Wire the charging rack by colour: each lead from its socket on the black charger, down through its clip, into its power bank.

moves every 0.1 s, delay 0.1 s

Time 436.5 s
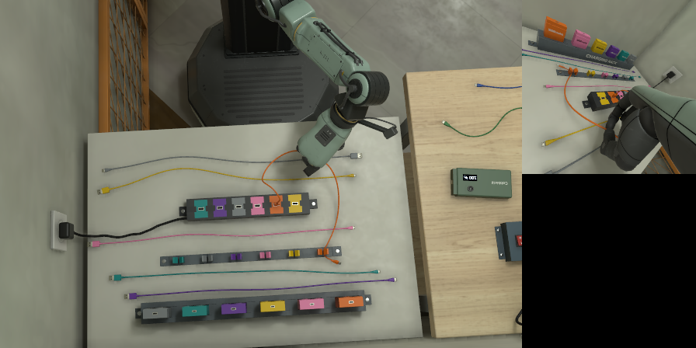C578 R535839331500600499430499429000t523548629i526564630m508554576r486552567e508811424

R499497514499496498500t500506497i500495498
R499498508499497499500t500505497i500496498
R500499503
Rm500500501
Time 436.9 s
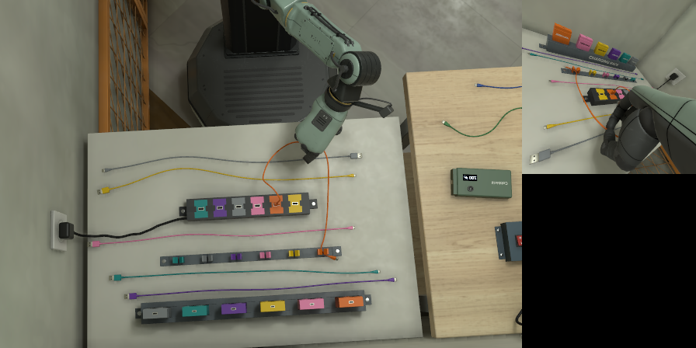C578 R535838335502600497434499425000t522548629i525564631m508554576r486552567e505812429

Rr500499501
hold
hold
hold
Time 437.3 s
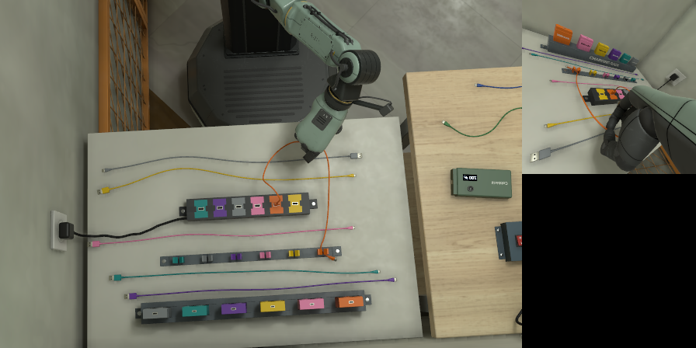C578 R535838335502600497433499425000t522547629i525564630m508554577r486551568e505812429

R499501502
R498502503
R497503505
R496504506
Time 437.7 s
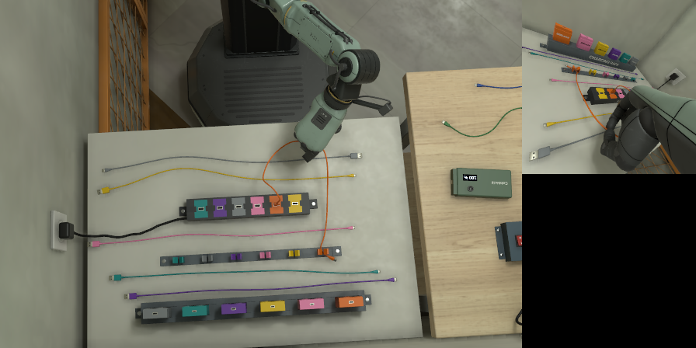C578 R534839337502600497433499425000t522547629i525564630m508554577r486551568e504812430

R496504507
R496503507
R497502506
R499501506
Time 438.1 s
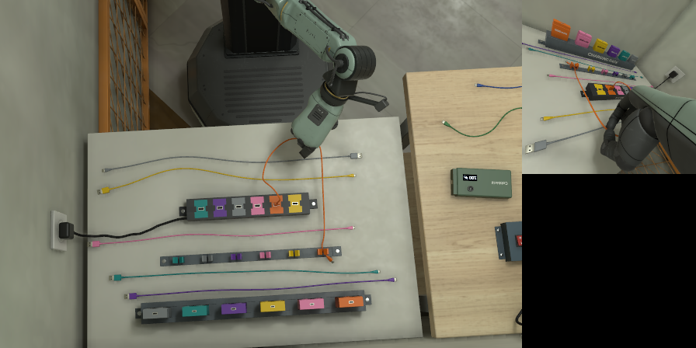C578 R533840339502600497433499425000t522547629i525564630m508554577r486551568e502812433

R499501506500499500500
R499501506
R499500506
R499500506t501506497
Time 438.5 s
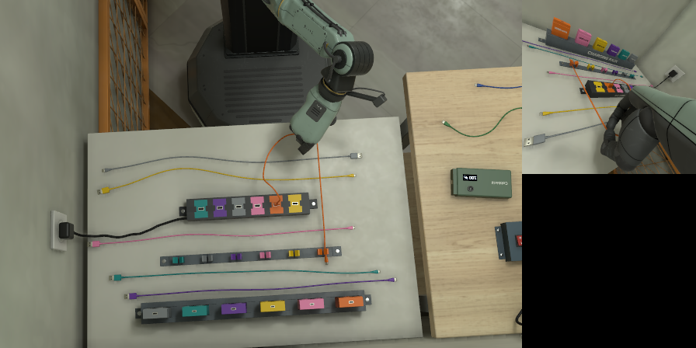C578 R532841342502600497434499425000t522548629i525565631m508554577r486551568e500811435

R499500506500499500500t501507496i501494497m500500499r500501499
R499499505t501508496i501493497
Rt501505497i501496498
hold
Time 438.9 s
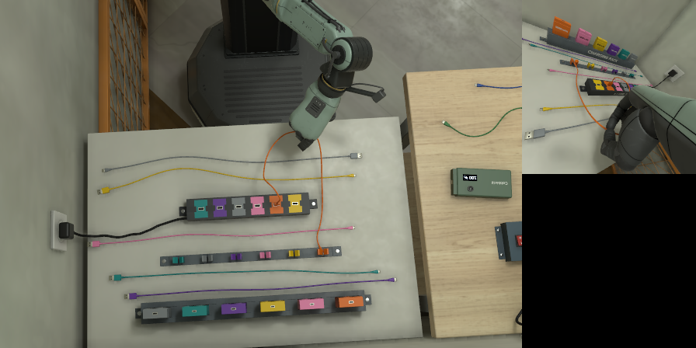C578 R532841344502600497435499424000t522548629i525564631m508554576r486552568e499811437

Rm500500501
Rr500499501
hold
hold
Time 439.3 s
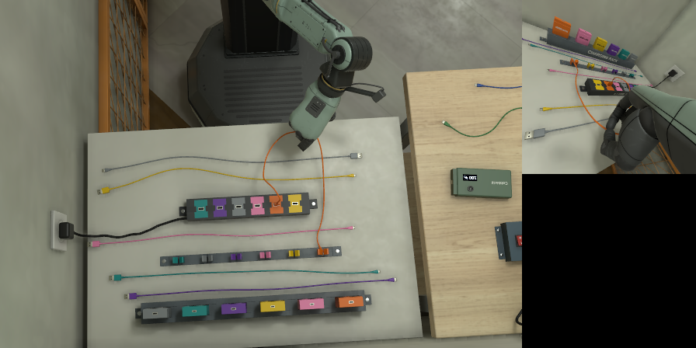C578 R532841344502600497435499424000t522548629i525564631m508554577r486551568e499811437

R500500499 B499500500
R500500497 B497500500
R500500495 B496500500
R500500494 B494500500
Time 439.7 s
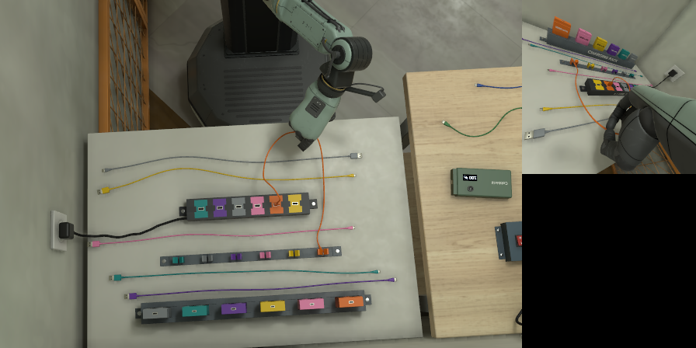C578 R532841343502600497435499424000t522548629i525564631m508554577r486551568e500811437

R501500492 B492500500
R501500490 B490500500
R501500489 B488500500
R501500488 B487500500
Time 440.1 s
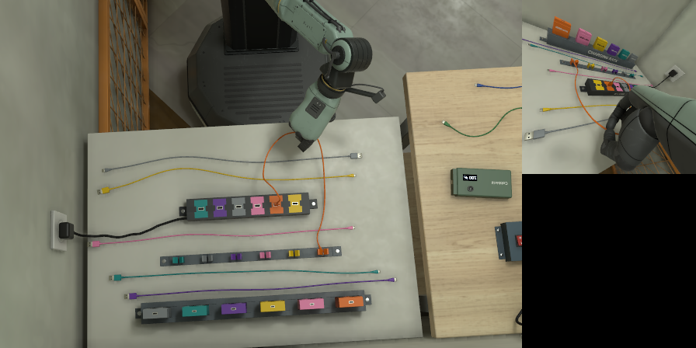C578 R532841343502600497435499424000t522548629i525564631m508554577r486551568e502812438

R501499487 B486500500
R501499486 B486500500
R501500485 B485500500
R501500484 B484500500
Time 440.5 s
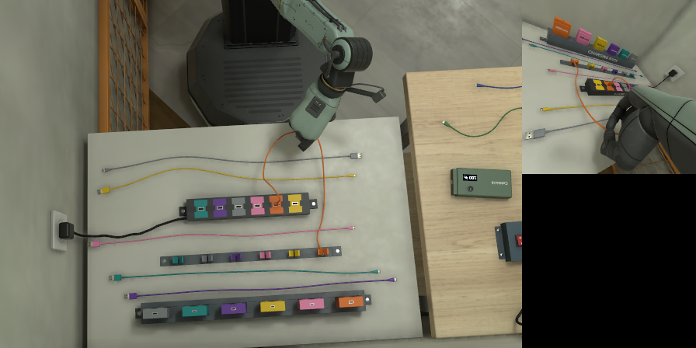C578 R532841343502600497435499424000t522548629i525564631m508554577r486551568e505812440

R501500484 B484500500
R500499485 B485500500
R500499485 B485500499
R501500485 B485500499
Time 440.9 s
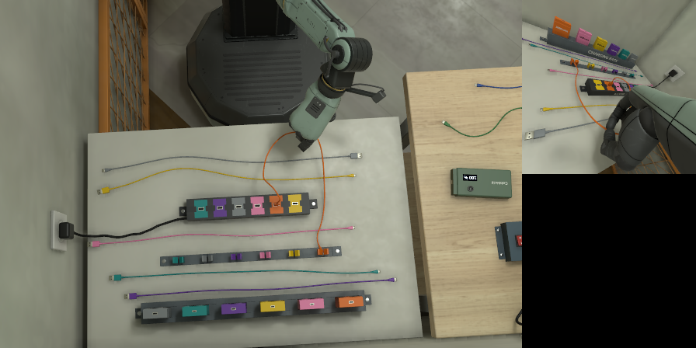C578 R532841343502600497435499424000t522548629i525564631m508554577r486551568e507811442

R501500486 B486500500
R501500487 B487500500
R501500488 B488500500
R501500490 B489500500
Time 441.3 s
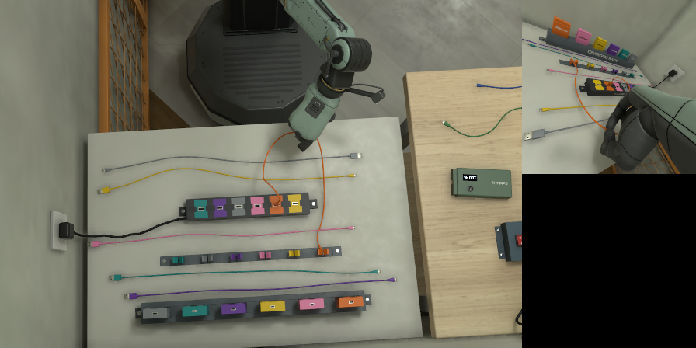C578 R532841343502600497435499424000t522548629i525564631m508554577r486551568e509811443

R501500491 B491500500
R500500492 B492500500
R500500494 B494500500
B496500500
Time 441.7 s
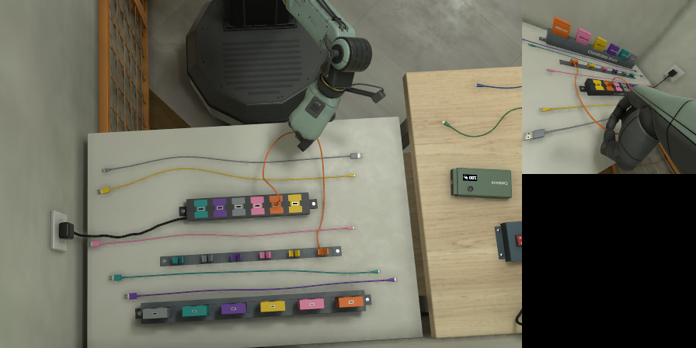C578 R532841343502600497435499424000t522548629i525564631m508554577r486551568e510810444

R500500498
hold
hold
hold
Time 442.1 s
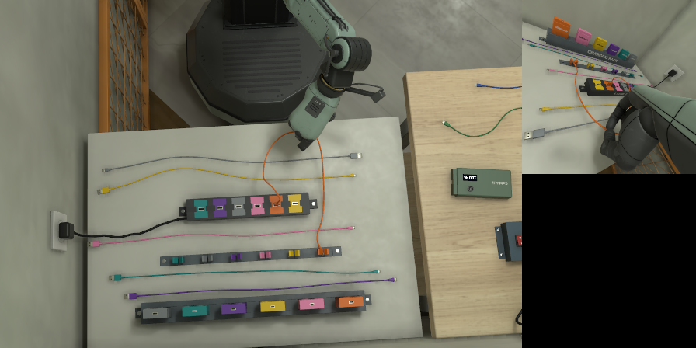C578 R532841343502600497435499424000t522548629i525564631m508554577r486551568e510810444

hold
R500499502
R500499503500499501500
R499498505500498501500
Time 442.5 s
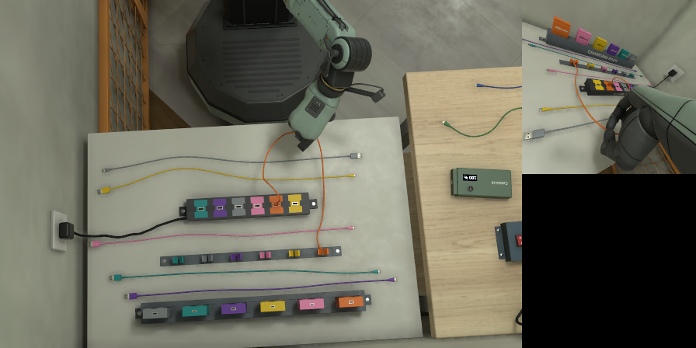C578 R532841344501600497435499424000t522548629i525564631m508554577r486551568e510810444

R499497508500497501500
R499496511500496501500
R499494511500496502500
R499492509499494503500
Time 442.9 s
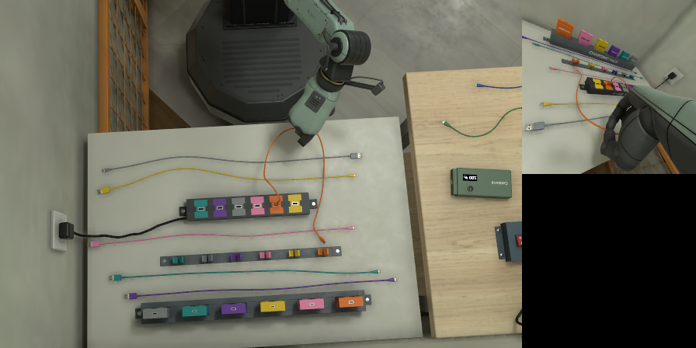C578 R531839348500600497439497421000t522548629i525564631m508554577r486551568e508811448

R499489507498492503500
R498483504496490503500
R497478501494487503500
R497474498493484504500
